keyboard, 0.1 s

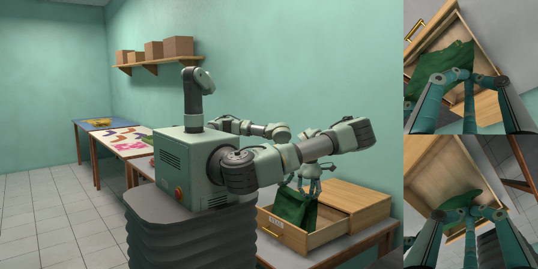R 428 494 1135, 8 100 4, -58 8 -81, 0, tips 0 -9 143, 8 2 142, -5 2 142. L 359 494 1285, 8 100 4, -41 0 91, 2, tips 0 7 143, 14 -3 143, -1 -4 141. Base. Camera 691, 0 20 98, 100 3 0

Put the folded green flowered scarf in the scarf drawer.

R> d6 f4 w3 l1 z28 L> d6 f4 w3 l1 z25
